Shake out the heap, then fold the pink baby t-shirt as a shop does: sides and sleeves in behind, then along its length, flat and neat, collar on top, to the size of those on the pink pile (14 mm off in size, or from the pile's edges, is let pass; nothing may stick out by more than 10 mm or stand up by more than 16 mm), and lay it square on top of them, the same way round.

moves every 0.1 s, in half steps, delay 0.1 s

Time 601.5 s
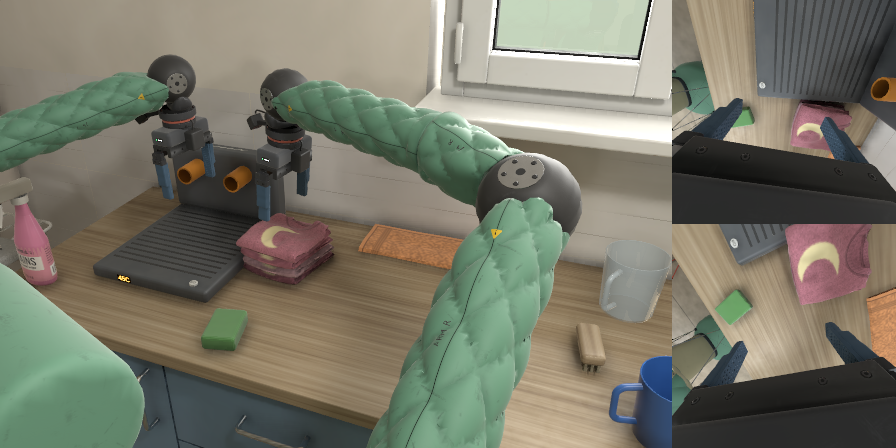C528 R472631518492600506553500585110e553581413 L422631540503600499553499585110e317605476

R495486488 L489488485
hold
hold
hold
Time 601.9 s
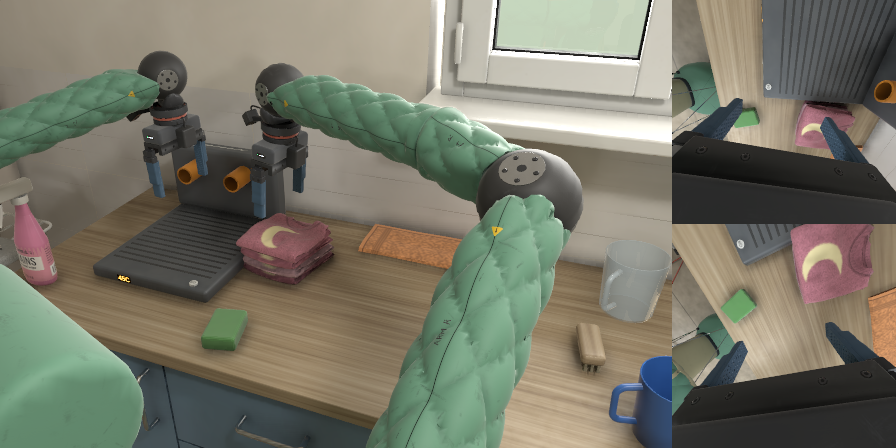C528 R471629516492600505553500585110e553580412 L420629538503600499553499585110e314605474

hold
hold
hold
hold
hold
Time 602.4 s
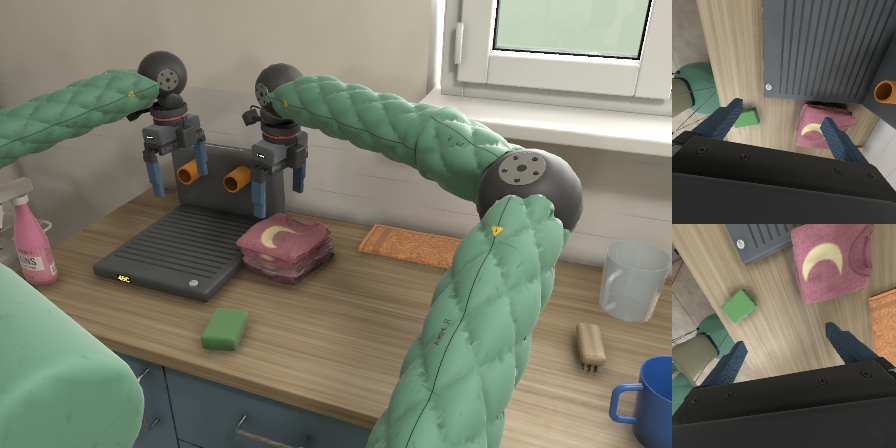C528 R471629516492600505553500585110e553580412 L420629538503600499553500585110e314605474

hold
hold
hold
hold
